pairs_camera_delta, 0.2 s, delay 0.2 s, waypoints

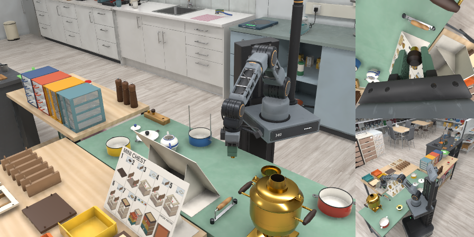R 221 131 1459, 6 89 45, -20 46 -87, 26. Base. Camera 1816, -6 -89 -45

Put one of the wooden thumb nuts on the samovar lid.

position x=+12 y=+4 z=-18 rotation rx=-0.6 ry=-8.4 rz=-4.2 grip=-26 | base forward=+0 left=+0 turn_left=+0.0
